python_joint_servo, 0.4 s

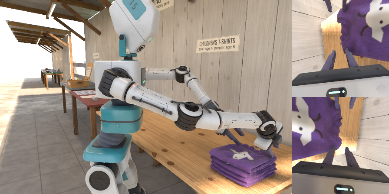R joints 68 17 -63 38 -88 48 -121, 746 -98 108, 48 54 -69, 60 37 71, 40. L joints 93 -5 -124 68 -123 71 36, 646 37 108, 67 29 -69, -52 -47 -71, 40. Torso joints 379. Base. Camera 250 -997 506, -9 98 -18, 100 9 0
right.servo_j([1.190, 0.292, -1.106, 0.671, -1.540, 0.829, -2.120])
right.gripper.move(0.040)
left.servo_j([1.632, -0.089, -2.166, 1.195, -2.140, 1.237, 0.636])
left.gripper.move(0.040)
torso.move(0.379)
base.move(0.000, 0.000, 0.000)

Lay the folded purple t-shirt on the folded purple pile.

right.servo_j([1.197, 0.183, -1.028, 0.472, -1.465, 0.778, -2.313])
left.servo_j([1.610, -0.104, -2.207, 1.132, -2.192, 1.226, 0.640])
